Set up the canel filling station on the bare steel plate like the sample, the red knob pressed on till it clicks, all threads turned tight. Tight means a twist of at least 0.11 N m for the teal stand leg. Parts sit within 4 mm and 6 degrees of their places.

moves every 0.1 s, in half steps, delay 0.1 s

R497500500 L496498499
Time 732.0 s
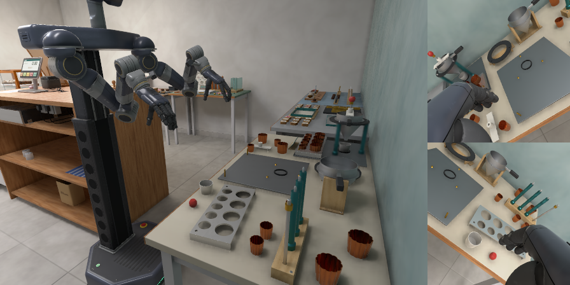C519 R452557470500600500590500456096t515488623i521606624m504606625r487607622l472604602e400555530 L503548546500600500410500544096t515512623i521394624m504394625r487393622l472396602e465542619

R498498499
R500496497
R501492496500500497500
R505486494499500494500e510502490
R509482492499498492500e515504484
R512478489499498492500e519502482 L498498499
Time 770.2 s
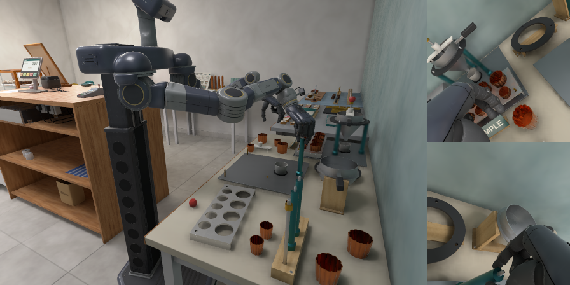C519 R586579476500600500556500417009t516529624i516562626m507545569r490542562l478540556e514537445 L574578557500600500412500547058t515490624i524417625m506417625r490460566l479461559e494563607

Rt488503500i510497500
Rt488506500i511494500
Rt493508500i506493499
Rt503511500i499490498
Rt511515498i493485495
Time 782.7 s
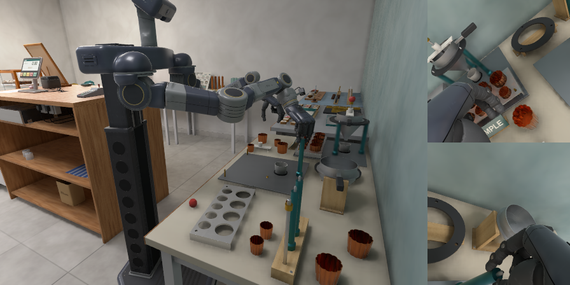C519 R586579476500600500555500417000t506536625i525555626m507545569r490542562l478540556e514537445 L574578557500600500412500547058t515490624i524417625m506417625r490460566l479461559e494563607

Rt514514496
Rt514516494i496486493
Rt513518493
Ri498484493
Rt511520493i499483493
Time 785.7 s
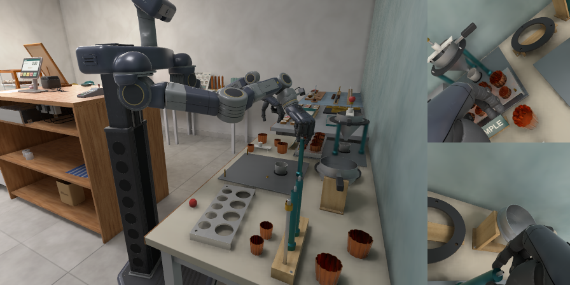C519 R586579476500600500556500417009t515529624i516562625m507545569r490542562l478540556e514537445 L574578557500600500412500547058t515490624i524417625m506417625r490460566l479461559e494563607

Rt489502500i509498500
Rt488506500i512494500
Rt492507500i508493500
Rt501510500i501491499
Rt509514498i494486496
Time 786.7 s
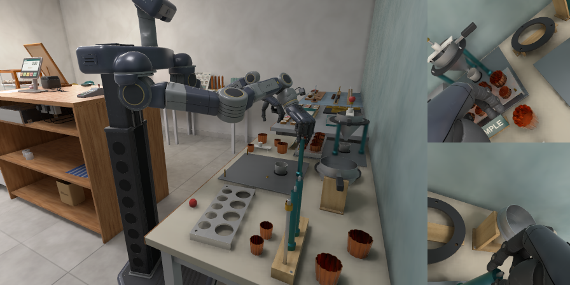C519 R587579476500600500555500417000t508535625i524555626m507545569r490542562l478540556e514536445 L574578557500600500412500547058t515490624i524417625m506417625r490460566l479461559e494563607

Rt513515494i496486493
Rt512517494
Rt511518493i498483493
Rt510519493
hold
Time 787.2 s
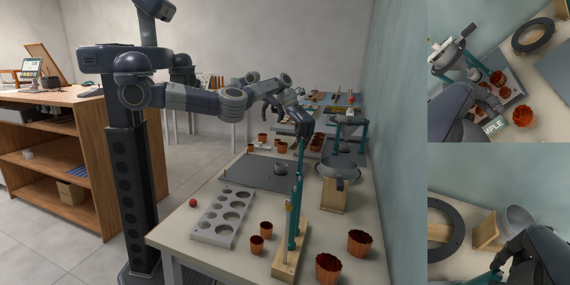C519 R586579476500600500556500417004t512532625i518558626m507545569r490542562l478540556e514537445 L574578557500600500412500547058t515490624i524417625m506417625r490460566l479461559e494563607

Rt502500499i498501499
Rt501497499i498504499
Rt501496499i499504499
Rt497498500i502503500
Rt492501500i508500500
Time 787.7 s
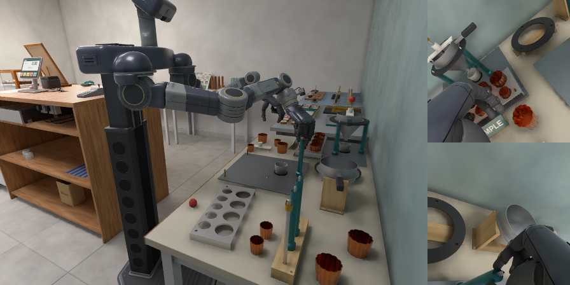C519 R586579476500600500556500417010t515528624i516562625m507545569r490542562l478540556e514537445 L574578557500600500412500547058t515490624i524417625m506417625r490460566l479461559e494563607

Rt488505500i511496500
Rt489507500i510494500
Rt497508500i504492500
Rt506512499i496488497
Rt513515497i493483494
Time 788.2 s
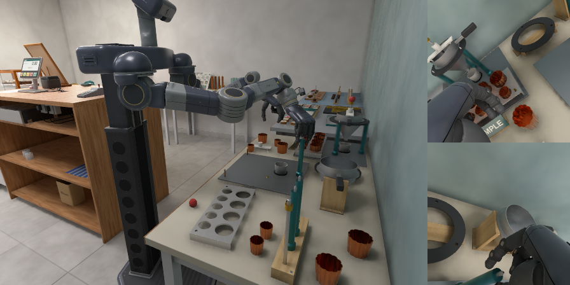C519 R586579476500600500555500417000t503536624i528556625m507545569r490542562l478540556e514537445 L574578557500600500412500547058t515490624i524417625m506417625r490460566l479461559e494563607

Rt516511498i494488495
hold
Rt514511497i494488494
Rt514514496
Rt514515495
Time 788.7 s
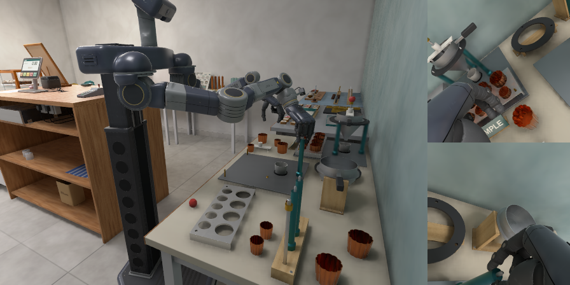C519 R586579476500600500556500417001t507534625i523556626m507545569r490542562l478540556e514537445 L574578557500600500412500547058t515490624i524417625m506417625r490460566l479461559e494563607

Rt513517494i497485493
Rt512519493i497484493
Ri498483493
hold
Rt503520493
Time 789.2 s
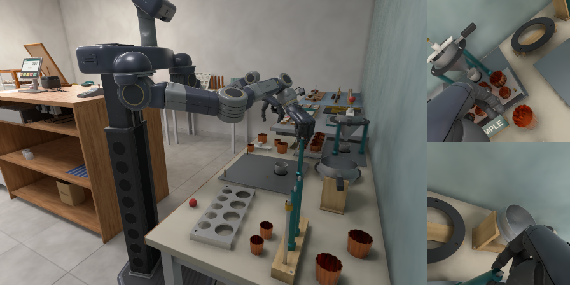C519 R586579476500600500555500417005t515532625i516558626m507545569r490542562l478540556e514537445 L574578557500600500412500547058t515490624i524417625m506417625r490460566l479461559e494563607

Rt502512496i502489496
Rt501501498i500500499
Rt501496499i499505500
hold
hold
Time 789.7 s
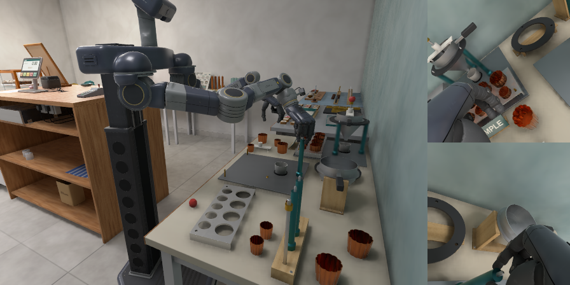C519 R586579476500600500556500417009t515529624i515562625m507545569r490542562l478540556e514537445 L574578557500600500412500547058t515490624i524417625m506417625r490460566l479461559e494563607

Ri500501500
Rt499500500i501500500
Rt500501500i500501500
R497500497m500500502r500499503l500500501
Rr500498504l500500502
Rm500500502
R496502499m500500502l500500502
R493506499r500500501
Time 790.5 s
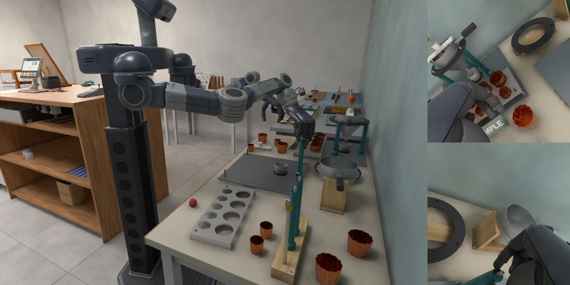C519 R586579476500600500555500417011t515529624i515564626m507545571r490540565l478540557e514537445 L574578557500600500412500547058t515490624i524417625m506417625r490460566l479461559e494563607

hold
R495500496m500499501l501499501
hold
R496500499499500502500m500499501
hold
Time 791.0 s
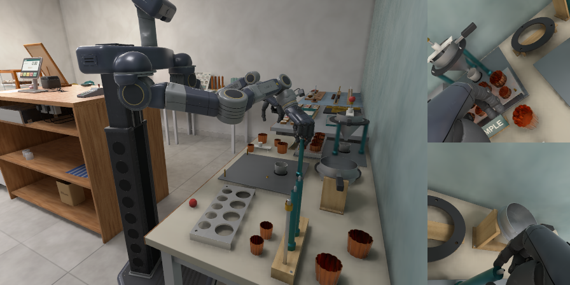C519 R586580476500600500555500417010t515529624i515564626m507544573r490540566l479540559e514537444 L574578557500600500412500547058t515490624i524417625m506417625r490460566l479461559e494563607

hold
Ri500497500
Rt500504501i501494500
hold
Rt500504500i500499499
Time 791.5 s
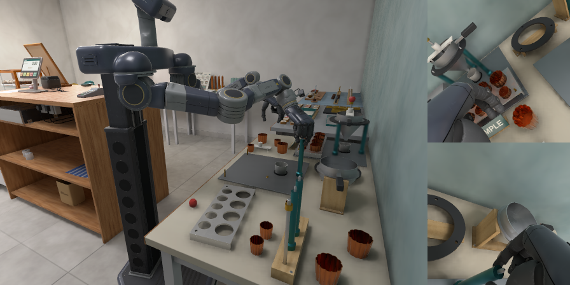C519 R586580476500600499555500417007t515530625i516562626m507543574r490540566l479539559e514537445 L574578557500600500412500547058t515490624i524417625m506417625r490460566l479461559e494563607

Rt500502499i500496499
Rt500508497i501490497m500500499r500500499l500500499
Rt501514496i503483495m500500497r500500497l500500497
Rt501517495i503480493
Ri503481493m500500497r500500497l501500497
Rm500500497r500500497
Rm500500497r500500497l501501498
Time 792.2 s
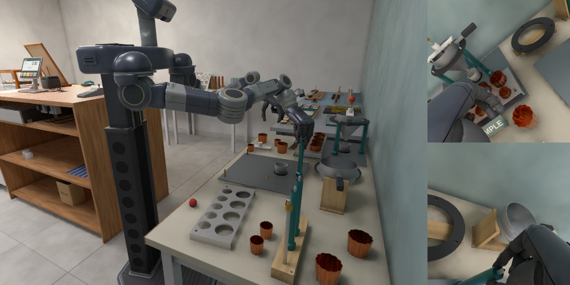C519 R586580476500600499555500417004t515533624i515560626m507543571r490540563l479539556e514537445 L574578557500600500412500547058t515490624i524417625m506417625r490460566l479461559e494563607

Rm500500497r500500497l500501498
hold
Rm500500497r500501497l500500498
hold
Rm500500497r500501498l500501498
hold
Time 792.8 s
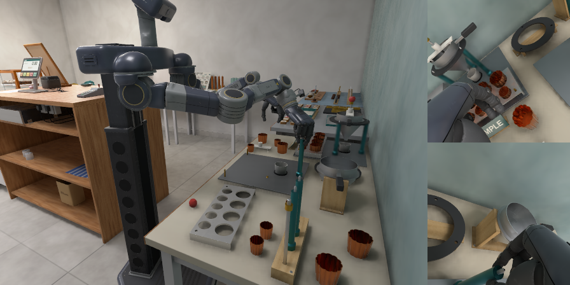C519 R586580476500600499555500417004t515533624i516560626m507544565r490541558l479540552e514537445 L574578557500600500412500547058t515490624i524417625m506417625r490460566l479461559e494563607

Rm500501498r499501499
hold
hold
Rr500501499
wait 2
Rt501514496i502487496m500500501r500500501l500500501
Rt500499499i500501499m500500502r500499502
Rt499495500i500505500m500500503r500499503l500499502
Rt495496500i504503500l501499502
Rt491499500i509499500m500500502r500500502
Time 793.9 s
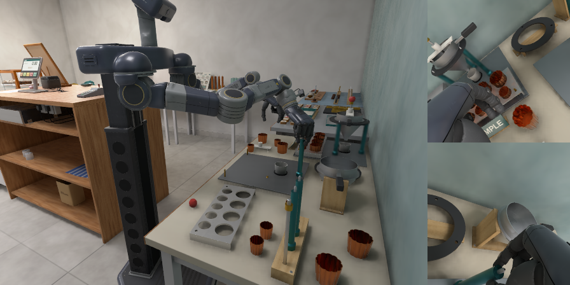C519 R586580476500600499555500417007t515531624i515563626m507545565r490541558l478541552e514537445 L574578557500600500412500547058t515490624i524417625m506417625r490460566l479461559e494563607

Rt488504500i511495500m500500502r500500502l501500502
R498498496t490506500i509494500
Rt498509500i502492499m500500502
Rt508513499i496487497r500500501l500500501
Rt514516497i493483494
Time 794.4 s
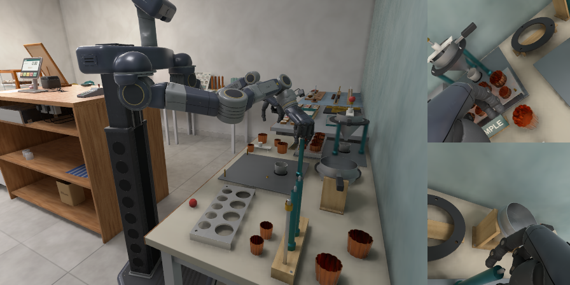C519 R586580476500600499555500417001t502535624i528558626m507545568r490541561l479541555e514537445 L574578557500600500412500547058t515490624i524417625m506417625r490460566l479461559e494563607

Rt515510498i494487495
hold
Rt514510497m500500501
Rt513512496i495486494
Rt513514495i495485493r500500501
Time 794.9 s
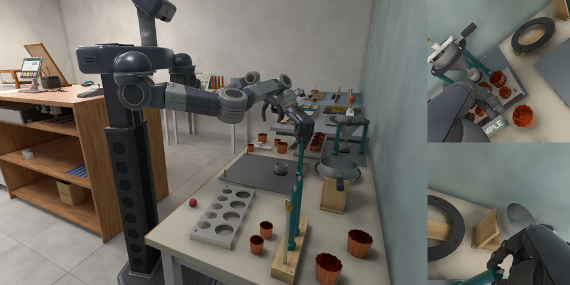C519 R586580476500600499555500417000t507537625i525557626m507545569r490541562l478541556e514537444 L574578557500600500412500547058t515490624i524417625m506417625r490460566l479461559e494563607

Rt512515494i495484493
Rt512517494
Rt510518493i499482493
Rt509519493l500500501
Rt503500499i500501500
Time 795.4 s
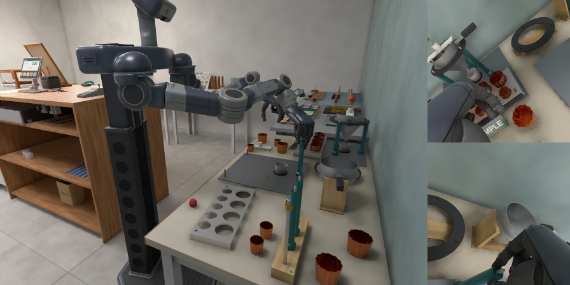C519 R586580476500600499555500417004t513533625i516559626m507545570r490541563l478541556e514537445 L574578557500600500412500547058t515490624i524417625m506417625r490460566l479461559e494563607

Rt502497500i500504500
Rt502495500i500505500
Rt498497500i501503500
Rt492499500i506500500
Rt488503500i511497500
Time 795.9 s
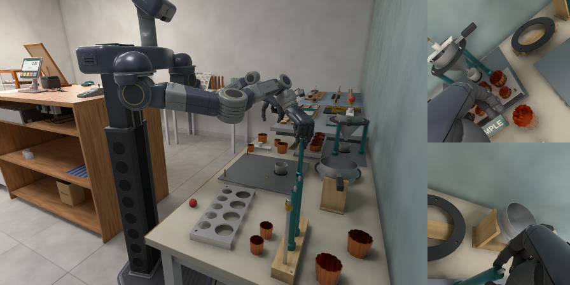C519 R586580476500600499556500417011t516529625i516564626m507545570r490541563l478541557e514537445 L574578557500600500412500547058t515490624i524417625m506417625r490460566l479461559e494563607

Rt488506500i511494500
Rt494508499i506493499
Rt503511499i498489498
Rt511515497i493485495
Rt513515497i493483494
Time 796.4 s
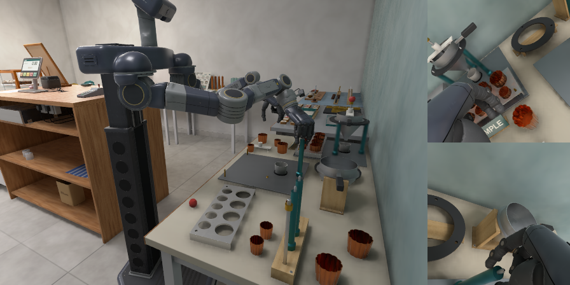C519 R586580476500600499555500417000t503537624i528557626m507545570r490541563l478541557e514537445 L574578557500600500412500547058t515490624i524417625m506417625r490460566l479461559e494563607

Rt514509498i495487495
Rt514510498
Rt514511497i495486494
Rt514513495i495485493
Rt513515494
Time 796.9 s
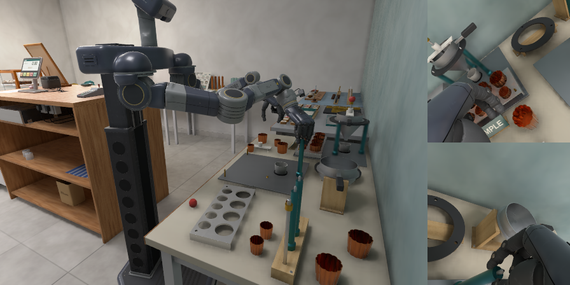C519 R586580476500600499555500417000t507537625i524557626m507545570r490541563l478541557e514537444 L574578557500600500412500547058t515490624i524417625m506417625r490460566l479461559e494563607

Ri496483493
Rt511518494
Rt510519493
hold
Rt502498500i499502500
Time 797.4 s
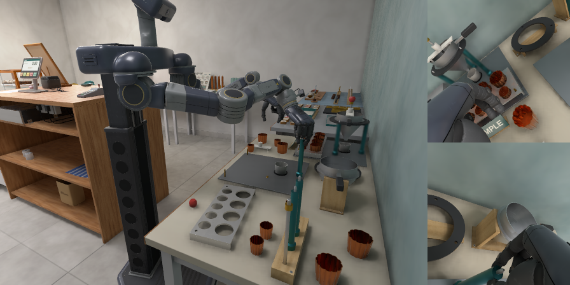C519 R586580476500600499555500417004t514534625i516560626m507545570r490541563l478541557e514537445 L574578557500600500412500547058t515490624i524417625m506417625r490460566l479461559e494563607

Rt502495500i499505500
Rt501495499
Rt495497499i504502499
Rt489501500i509498500
Rt487505500i512495500
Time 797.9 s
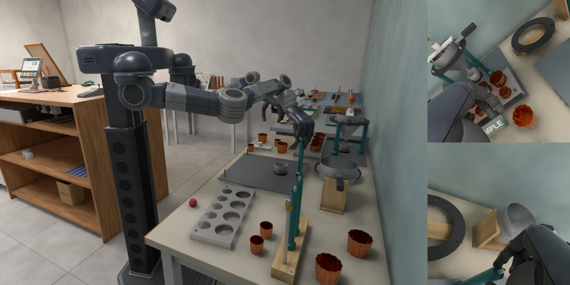C519 R586580476500600499556500417011t515529624i516564626m507545570r490541563l478541557e514537445 L574578557500600500412500547058t515490624i524417625m506417625r490460566l479461559e494563607

Rt491507500i509494500
Rt500510499i502491498
Rt509514498i495486496
Rt513516497i492483494
Rt514510499i494487496
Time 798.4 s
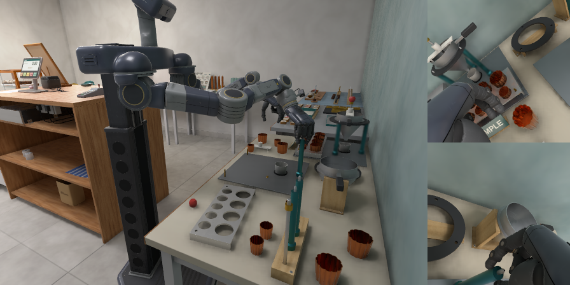C519 R586580476500600499555500417000t505538624i527556625m507545570r490541563l478541557e514537445 L574578557500600500412500547058t515490624i524417625m506417625r490460566l479461559e494563607

Rt514510498
Rt514511497i496487494
Rt513513496i495485493
Rt513514495i495484493
Rt512516494
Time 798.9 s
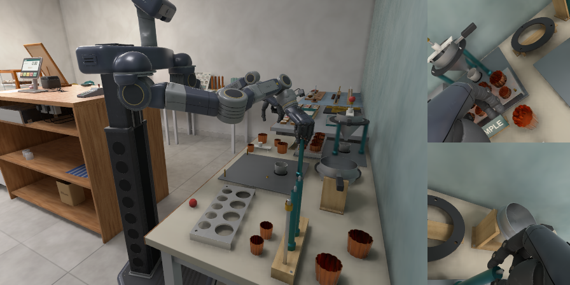C519 R586580476500600499555500417001t508536625i523558626m507545570r490541563l478541557e514537445 L574578557500600500412500547058t515490624i524417625m506417625r490460566l479461559e494563607

Rt512517493
Rt511518493i499482493
hold
Rt505498500i496501500
Rt504496500i497504500
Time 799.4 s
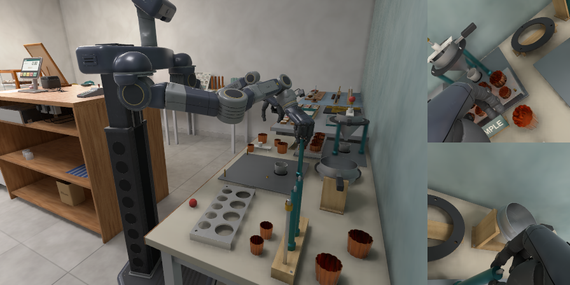C519 R586580476500600499555500417003t512534624i518559626m507545570r490541563l478541557e514537445 L574578557500600500412500547058t515490624i524417625m506417625r490460566l479461559e494563607

Rt503495500i498505500
Rt498497500i502503499
Rt492500500i508500500
Rt488504500i512496500
Rt489506500i511494500
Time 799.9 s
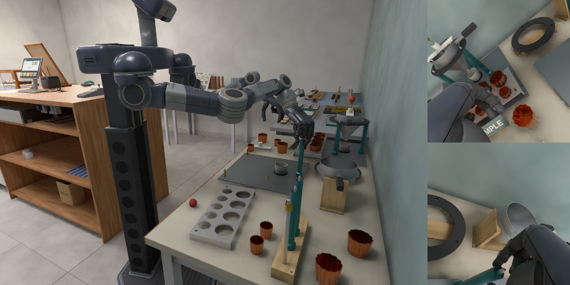C519 R586580477500600499556500417011t512529625i518564626m507545570r490541563l478541557e514537445 L574578558500600500412500547058t515490624i524417625m506417625r490460566l479461559e494563607

Rt496508500i504493499
Rt505512499i497489497
Rt512516497i493484495
Rt515510498
Ri494487495
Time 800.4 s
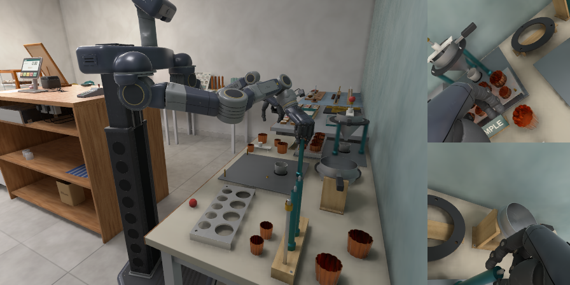C519 R586580476500600499555500417000t505539625i527556626m507545570r490541563l478541557e514537445 L574578557500600500412500547058t515490624i524417625m506417625r490460566l479461559e494563607

Rt513510497
Rt513513496i495486494
Rt512515495i496485493
Rt512516494i496484493
Rt511517493
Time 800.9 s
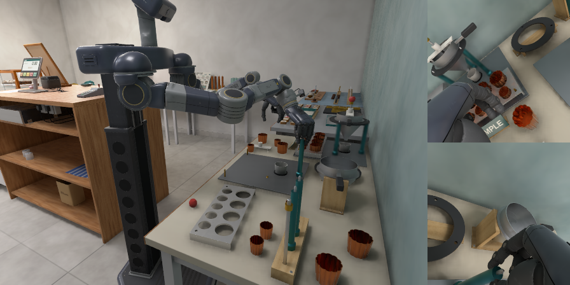C519 R586580476500600499555500417002t510535625i523558626m507545570r490541563l478541557e514537445 L574578557500600500412500547058t515490624i524417625m506417625r490460566l479461559e494563607

Rt511518493i498482493
Rt509519493
Rt503500500i497501500
Rt502498500i498503500
Rt502496499i498505499
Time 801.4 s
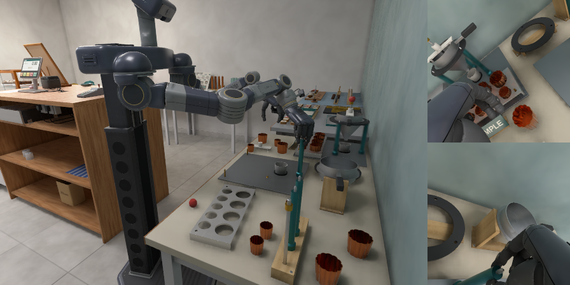C519 R586580476500600499555500417005t515533625i517560626m507545570r490541563l478541557e514537445 L574578557500600500412500547058t515490624i524417625m506417625r490460566l479461559e494563607

Rt500496499i500503499
Rt494498500i505501500
Rt488502500i510498500
Rt487506500i512494500
Rt492508500i507493500
